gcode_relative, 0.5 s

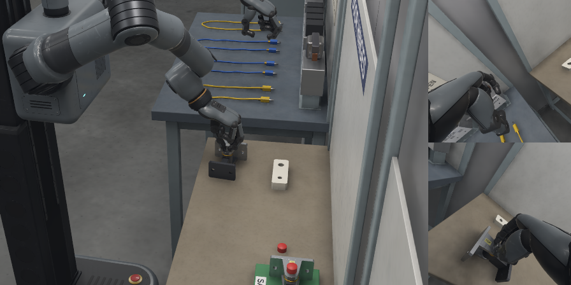R 484 3 70, 6 -4 -100, 100 0 6, 4, tips 16 37 123, 24 57 124, 6 58 124, -14 43 56. L 525 311 252, 1 0 -100, -100 0 -1, 21, tips 17 -20 108, 26 -72 109, 6 -44 75, -13 -41 66. Base. Camera 728 -1373 946, -17 83 -53, 98 20 0

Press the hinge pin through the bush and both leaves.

T1 G91 G1 X-0.1 Y0.0 Z-8.1 A0.0 B0.0 C0.0 S0.0
T1 M100 (thumb) 0.8 1.0 -1.0
T1 M100 (middle) 0.0 0.9 0.8
T2 G91 G1 X0.0 Y0.0 Z0.0 A0.0 B0.0 C0.0 S20.9
